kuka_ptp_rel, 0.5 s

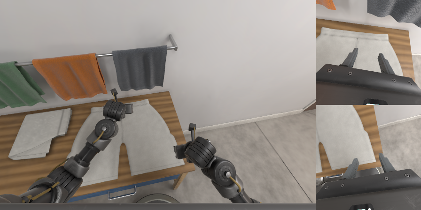R joints -2 13 -36 131 -10 -100 37, 369 -114 986, 41 8 -91, 20 -98 0, 60. L joints 18 12 -33 101 17 -76 21, 598 183 984, 64 4 -77, 5 -100 0, 60. Torso joints 930. Base. Head 0 52. Camera 125 1 1619, 61 0 -79, 0 -100 0

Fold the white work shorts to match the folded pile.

R: PTP_REL {A1 0.09, A2 0.46, A3 -0.49, A4 -0.33, A5 0.14, A6 0.53, A7 0.49}
L: PTP_REL {A1 -0.09, A2 0.25, A3 -0.14, A4 -0.29, A5 -0.90, A6 0.45, A7 1.12}
SET_torso({t1 -31.8})
